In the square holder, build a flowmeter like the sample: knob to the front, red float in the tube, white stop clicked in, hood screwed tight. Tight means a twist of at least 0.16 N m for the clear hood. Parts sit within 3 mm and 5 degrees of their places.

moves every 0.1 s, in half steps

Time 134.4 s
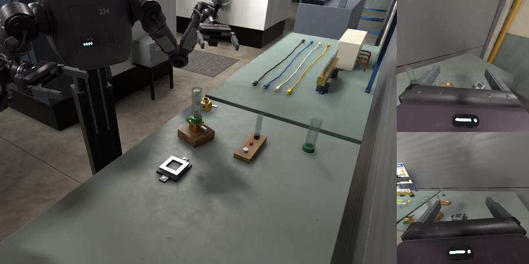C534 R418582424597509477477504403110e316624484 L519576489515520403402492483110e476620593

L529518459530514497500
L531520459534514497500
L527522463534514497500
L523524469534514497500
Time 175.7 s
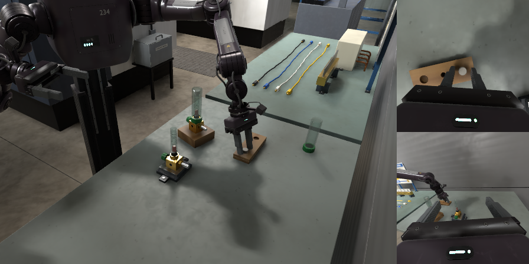C534 R419582424597509477477504403110e315624484 L542651445521595475424500435038e516555531

L498498502500502500462
hold
hold
hold
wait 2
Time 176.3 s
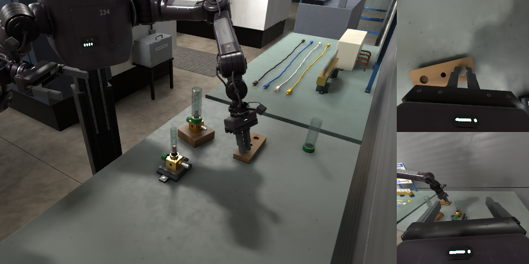C534 R419582424597509477477505403110e315624484 L541651445521595475423500436019e516555531

L498482502
L496462502500502500500
L478442495500506500500e496466500
L454428489500510500500
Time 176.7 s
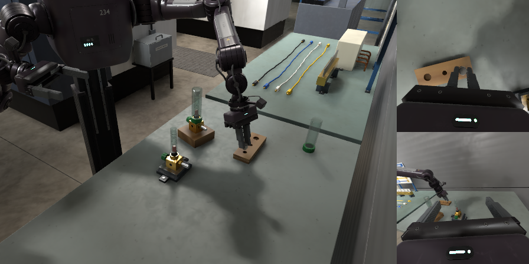C534 R419582424597509477477504403110e315624484 L540644445520595474422499437019e516550532

L430428480502514498500
L419436476502518500500
L411440472500520500500
L409444472500518500500
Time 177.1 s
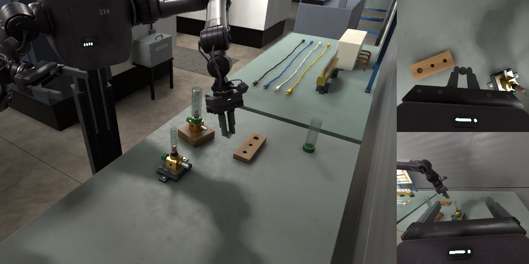C534 R418582424597509477477505403110e315624484 L523629439517595472415500448019e514543530

L409446472500516500500
L409446474500516500500
L407446474500518500500e471468465
L407450474500518502500e467468463
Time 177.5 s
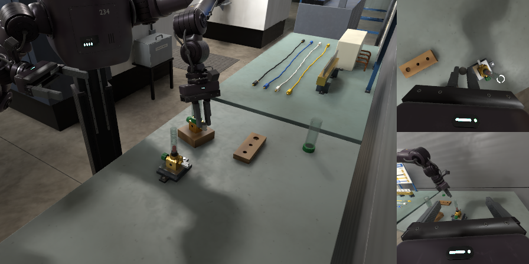C534 R418582424597509477477505403110e315624484 L502617433514594470409501460019e509536524

L411456474500518502500
L417464476500516500500
L436484482500512500500
L460502489500508500500
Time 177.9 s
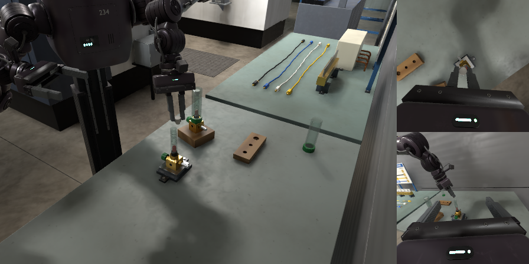C534 R418582424597509477477505403110e315624484 L484610427510595469404501471019e502532517

L482506496
hold
hold
hold
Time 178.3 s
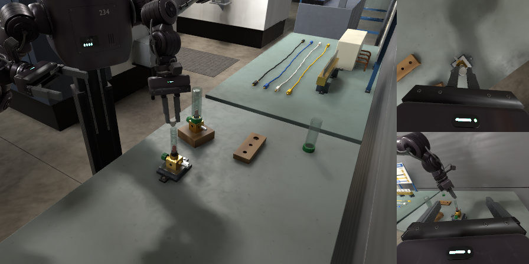C534 R418582424597509477477505403110e315624484 L482611426509595469404500472019e502532516

hold
hold
hold
L502500504
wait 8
L502506504
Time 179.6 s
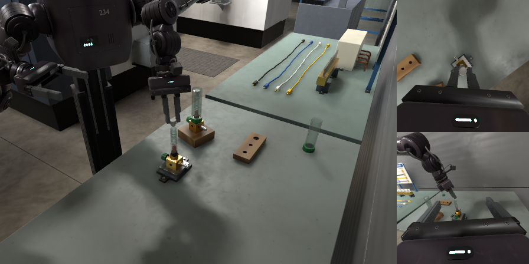C534 R418582424597509477477505403110e315624484 L482611426509595469404500472019e502532516

L502514506
L500516506
L500516504
L502516502
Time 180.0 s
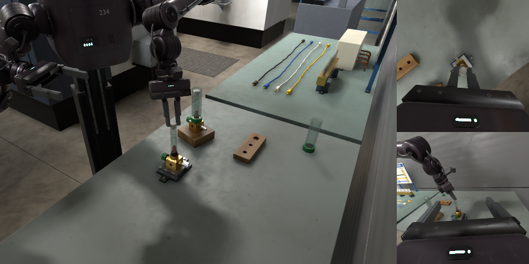C534 R418582424597509477477505403110e315624484 L482615427509595469404500472019e502534516

L502516504
L504518506
L504524506
L504524506
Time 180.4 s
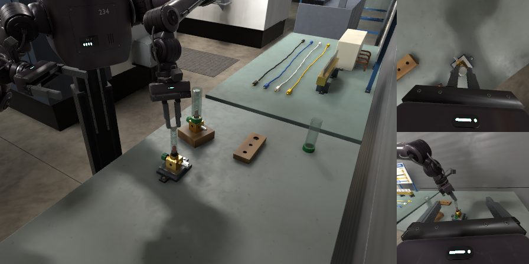C534 R418582424597509477477504403110e315624484 L482616427510594467404500472019e503535516

L504524506
hold
hold
L504522508
hold
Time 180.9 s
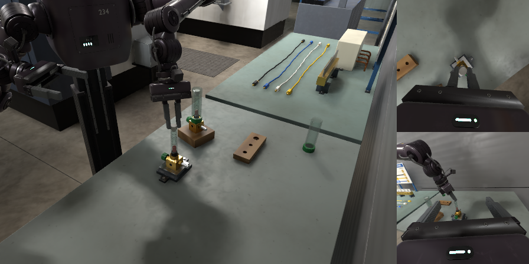C534 R418582424597509477477505403110e315624483 L483616426509594467404500472018e503535516

L502520508
L500510506
L498500504
L500494504
L500488504
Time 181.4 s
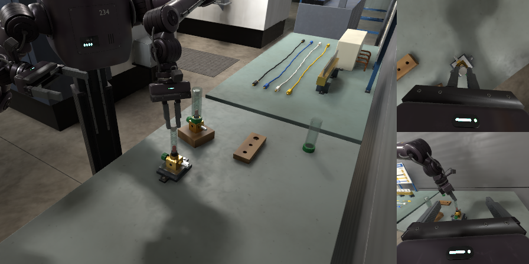C534 R418583424597509477477505403110e315624483 L482616426509595469404500472018e503535516

hold
hold
hold
hold
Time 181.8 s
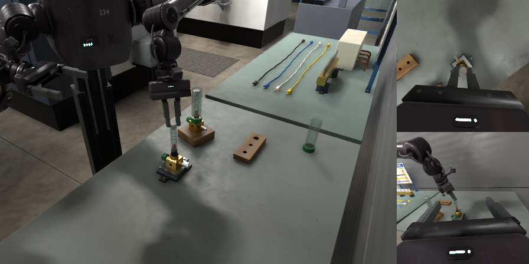C534 R418582424597509477477505403110e315624484 L482615427509595469404500472018e502534516

L500504504
L500510504500500500516
hold
hold
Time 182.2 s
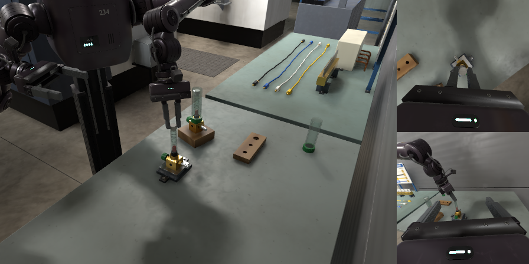C534 R418582424597509477477505403110e315624484 L482616427509595469404500472028e503535516

hold
hold
hold
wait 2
L504480506500492502500
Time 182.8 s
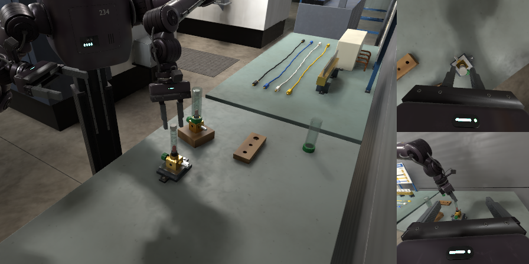C534 R418582424597509477477505403110e315624484 L482616427509595469404500471034e503535516

L510462510502486504500
L535462529502484504500
L559472548502482504503e523488543
L561486550502474504500e521494539
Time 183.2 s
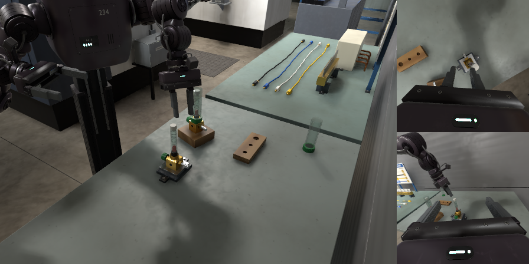C534 R418582424597509477477505403110e315624484 L491609433511595472409498458034e505532522

L549494541504468506506e511494524
L547500539504464508500e509496520
L553502541504464506508e511494528
L565504552504466506500e515500534
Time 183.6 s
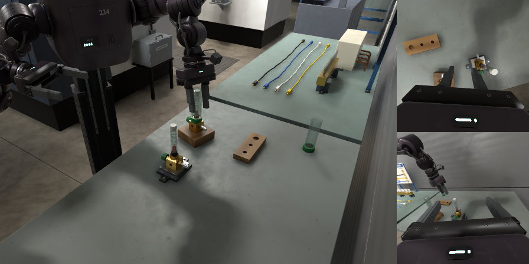C534 R418583424597509477477505403110e315624484 L503609442512597478424495435042e508531529

L574504562504464508503e519502543
L580504566504464508500e515496544
L580504566504464506503e513498540
L578504564504464506500e513504538
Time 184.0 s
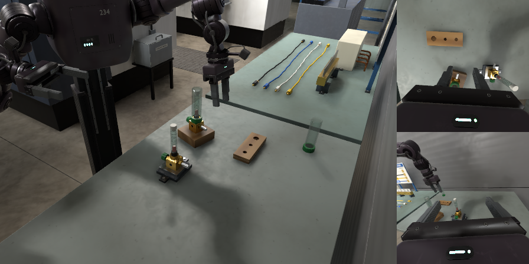C534 R419582424597509477477504403110e315624484 L521610456512598484445493417048e512530539

L578506564504464508500
L578504562504464508500
L578506562506466506505
L578506562506466506500
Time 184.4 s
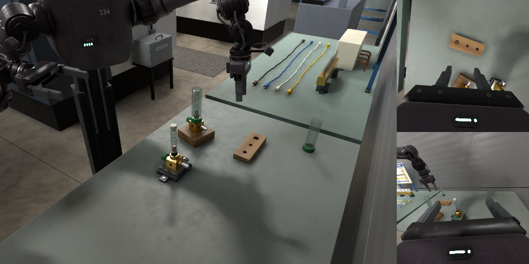C534 R419582424597509477477504403110e315624484 L539612470510599490470494405053e515533547

L576504564504464506503
L574504562504464506500
L572504560504464506503e502506500
L561504550504464506500e500504492
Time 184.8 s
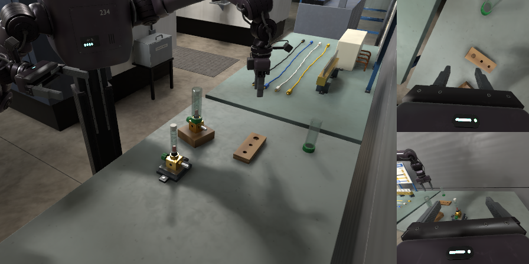C534 R419582424597509477477504403110e315624484 L556613483506600495499495400059e517536551

L547504539504464506500e500506484
L535504533504466506500
L533504531504468506500
L543508537504476504500
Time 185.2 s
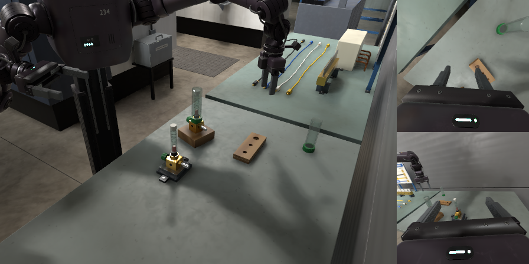C534 R419582424597509477477504403110e315624484 L565614490501600499524499403059e517537548

L551516541502486502503
L543520535500492502500
L527522525500492500500
L510514512
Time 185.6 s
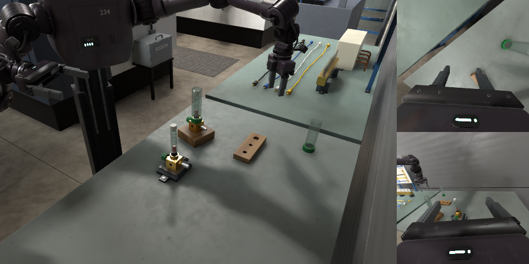C534 R419582424597509477477504403110e315624484 L573619497500600500531500405062e518541546

hold
L496498502500500500500
hold
hold
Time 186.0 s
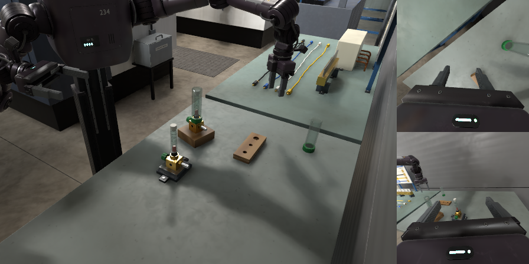C534 R419582424597509477477504403110e315624484 L574619497500600500531500405062e518541546

hold
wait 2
L494496500
hold
L494498500
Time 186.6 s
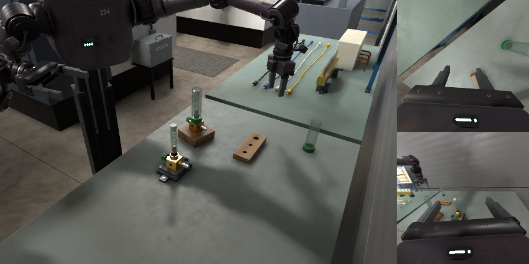C534 R419582424597509477477504403110e315624484 L573619497500600500531500405062e518541546

hold
hold
hold
B505500500
B514500500
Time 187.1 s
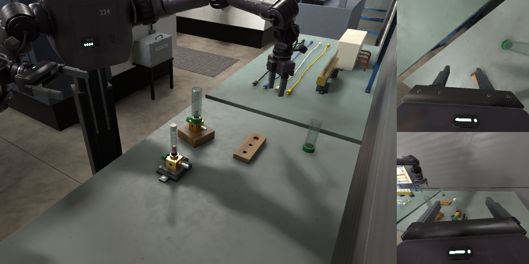C534 R419582424597509477477504403110e316624483 L573619497500600499531499405062e518541545

B524500500
B532500499
L502502496502500500500 B539500499
B544500500
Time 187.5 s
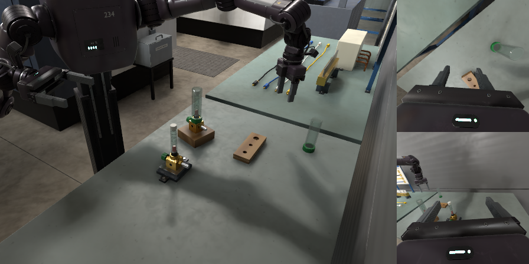C534 R427583412597509477477504403110e323624472 L581619485500600500531500405062e526542533

B547500500
B547500499
B545500499
B540500500
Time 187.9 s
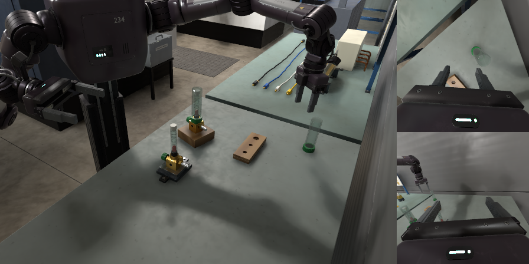C534 R438583395597509477476505403110e335624455 L593619467500600500531500405062e538541516

B534500500
B527500499
B519500499
B509500500
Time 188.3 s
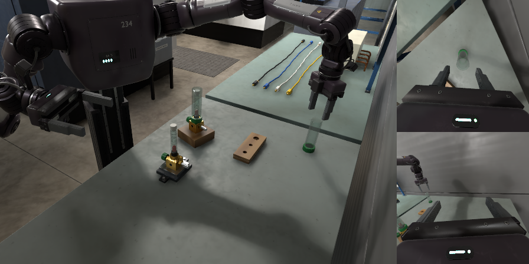C534 R446583385597509477476505403110e342624445 L600619457500600500530500405062e545541507

hold
hold
B500500500
hold
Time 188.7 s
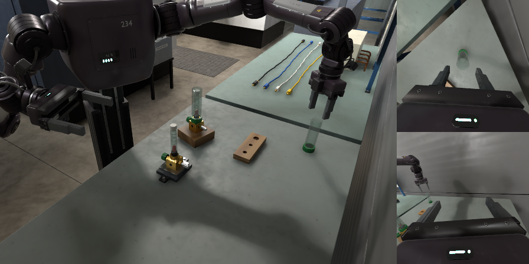C534 R445582386597509477476504403110e342624445 L600619457500600500531500405062e545541506

hold
hold
hold
L498512506
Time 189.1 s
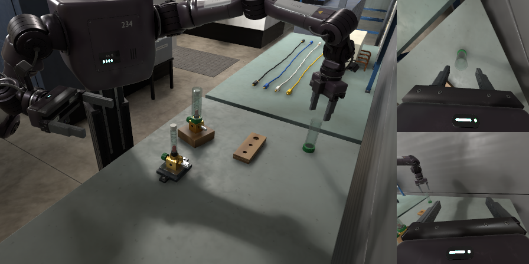C534 R446583384597509477476504403110e342624444 L601619456500600500530500405062e545541505

L498534504
L500554502
L504564502500500500495
L502564502
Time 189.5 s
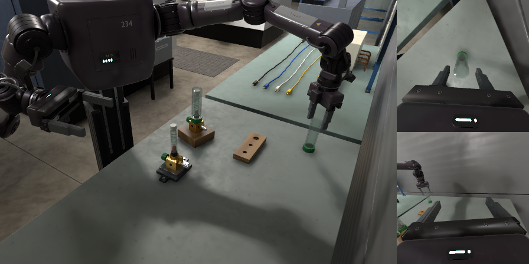C534 R446582385597509477476504403110e343624444 L601631457500600500531500405062e546547505

L500556502500500498492
L498542504
L496530502498500500500
L496516500
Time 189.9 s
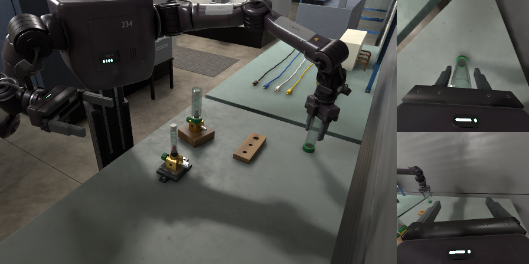C534 R446582385597509477476504403110e342624445 L602640457500600500531500405054e547552505

hold
hold
L498496502500500500460
L498496502500500500460
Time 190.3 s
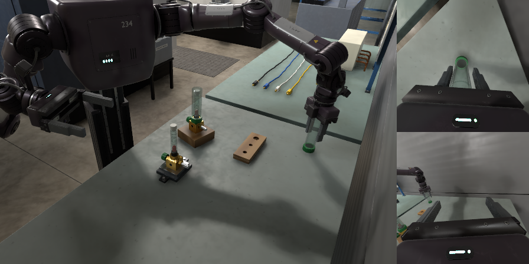C534 R446582385597509477476504403110e342624445 L602642457500600500531500405041e547552504

L496498502500500500460
hold
hold
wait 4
L494478500500494500500
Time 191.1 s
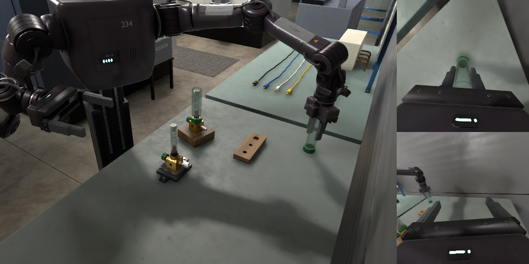C534 R446582385597509477476504403110e342624444 L602642457500600500531500405035e547552504

L486456498500486500500
L460440493500484500500
L436436486500484500500
L434448486500478500500
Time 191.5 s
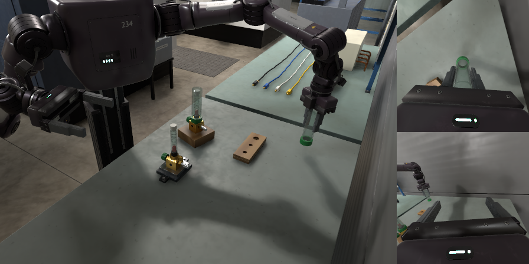C534 R446582385597509477476504403110e342624445 L594631455500600500541499409035e547547511

L440464486500472500500e498480516
L442474486500468500500e496476510
L440474484500466502500e496480508
L426472482500466502500e494474506
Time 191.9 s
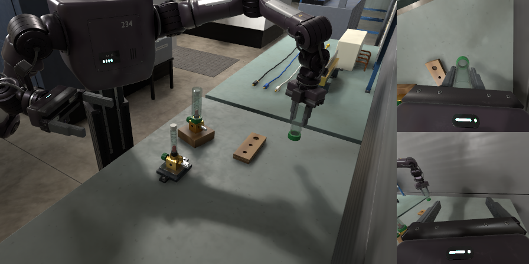C534 R446582384597509477476504403110e342624444 L581624452501600500562499421035e546542516

L411468480500466500500e492470506
L403466477500466500500e492472500
L403466475500468502500e488466492
L403466475500468502500e486462486
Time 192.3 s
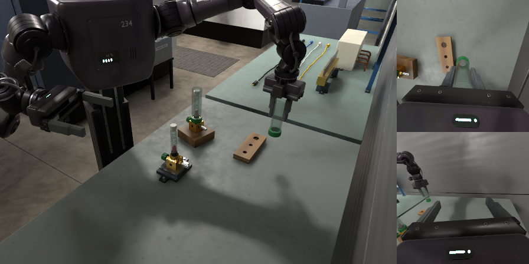C534 R446582385597509477476504403110e343624445 L561617446501600500580499439035e544535517

L403468475500466500500e484462484
L403468475500466500500e483464478
L403466477500468502500e479460473
L405466475500468502500e479462469
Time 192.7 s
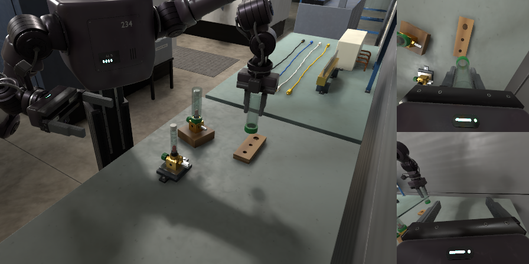C534 R446582384597509477476505403110e343624444 L540610441501600500592499461035e540526514

L405468475500466502500e475460467
L403468475500466502500e475464465
L403466477500468502500e471464463
L405468477500468502500e465462461
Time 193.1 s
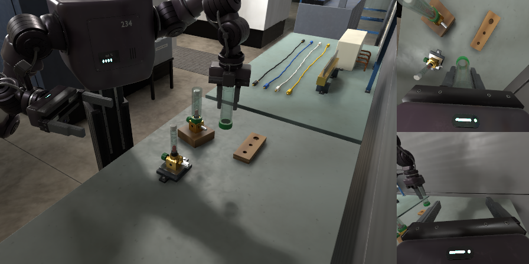C534 R445582384597509477476504403110e343624444 L519603435501600500599500486035e535518506

L407468478500466500500e467470459
L416470480498466500500e471478463
L428476482498464502500e469476471
L444482487500464502500e473480475
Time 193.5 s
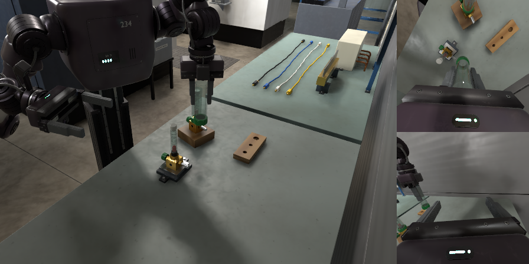C534 R445583384597509477476505403110e343624444 L500597430501600500599499513035e527511499

L454486491500468502500e483492476
L446488489500476500500e483494470
L434490486500486500500e475494461
L442498486500492500500e479498465
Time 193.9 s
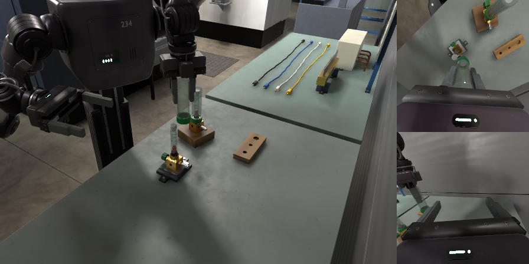C534 R446582384597509477476505403110e343624444 L488594427501600500595499531035e522509492

L462508491498492500500
L482508498
hold
L502498506500500502500
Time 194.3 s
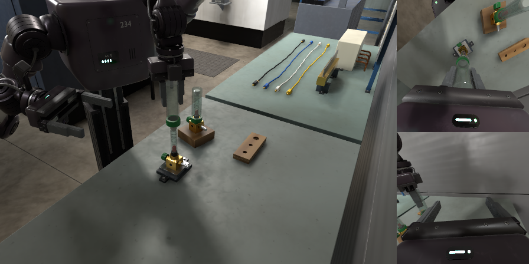C534 R445583384597509477476505403110e342624444 L482596425501600500594499534035e521510489

hold
hold
L498504506
L496514512
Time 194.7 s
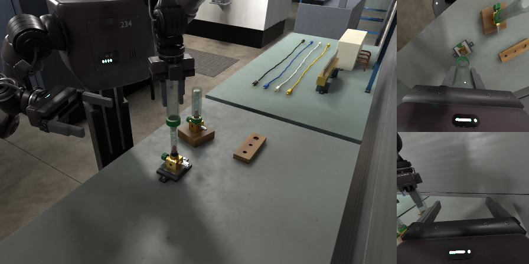C534 R445582384597509477476505403110e342624444 L482596426500600500594500535035e521510489

L498526512
L500540508
L502556504
L502568502e507526474
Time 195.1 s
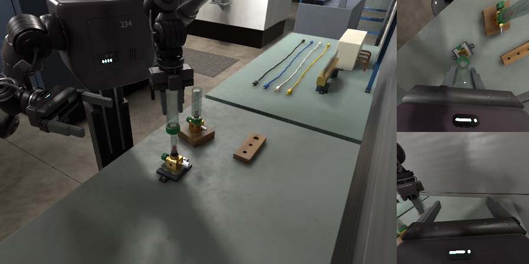C534 R445582384597509477476505403110e343624444 L482605427500600500594500535035e523514486

L500574502e505526472
L498570504
L500554504
L502536504
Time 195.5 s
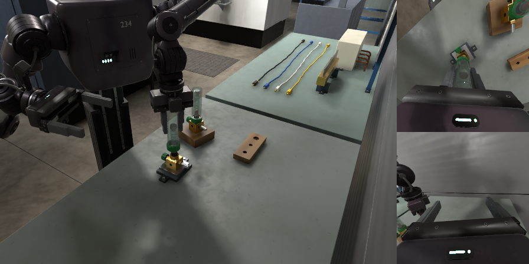C534 R445583384597509477476505403110e342624444 L482620427500600500594500534035e525520480

L500518502
hold
hold
hold
hold
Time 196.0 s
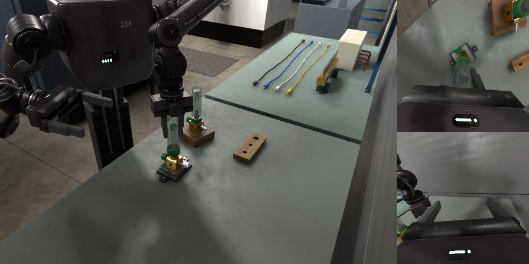C534 R445582384597509477476505403110e343624444 L482623427500600500594500534035e525522479

L502498504
L506498504
hold
hold
